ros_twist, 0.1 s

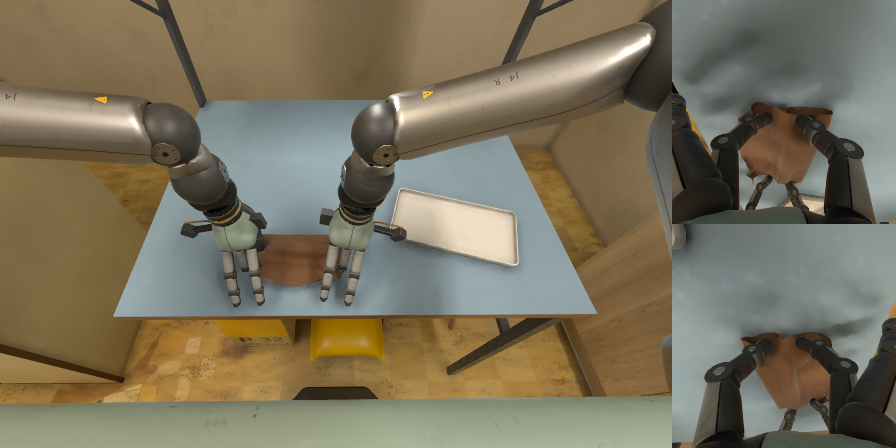R 436 -17 20, 1 13 -99, -99 15 1, 26, tips 0 -23 145, 23 102 129, 0 21 146, -23 103 129. L 435 158 20, 0 -15 -99, 100 0 0, 26, tips 0 23 145, 23 -102 129, 0 -21 147, -23 -103 129. Base. Camera 127 0 572, 57 -1 -82, -1 -100 0

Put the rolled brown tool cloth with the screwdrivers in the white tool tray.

right_twist: {linear: {x: -0.001, y: 0.001, z: -0.012}, angular: {x: 0.00, y: 0.00, z: 0.00}}
right_gripper: {position: 0.027}
right_thumb: {thumb_x: 0.000, thumb_y: 0.000, thumb_z: 0.000}
right_index: {index_x: 0.000, index_y: 0.000, index_z: 0.000}
right_middle: {middle_x: 0.000, middle_y: 0.000, middle_z: 0.000}
right_ring: {ring_x: 0.000, ring_y: 0.000, ring_z: 0.000}
left_twist: {linear: {x: -0.001, y: -0.003, z: -0.010}, angular: {x: 0.00, y: 0.00, z: 0.00}}
left_gripper: {position: 0.026}
left_thumb: {thumb_x: 0.000, thumb_y: 0.000, thumb_z: 0.000}
left_index: {index_x: 0.000, index_y: 0.000, index_z: 0.000}
left_middle: {middle_x: 0.000, middle_y: 0.000, middle_z: 0.000}
left_ring: {ring_x: 0.000, ring_y: 0.000, ring_z: 0.000}
cmd_vel: {linear: {x: 0.000, y: 0.000}, angular: {z: 0.00}}
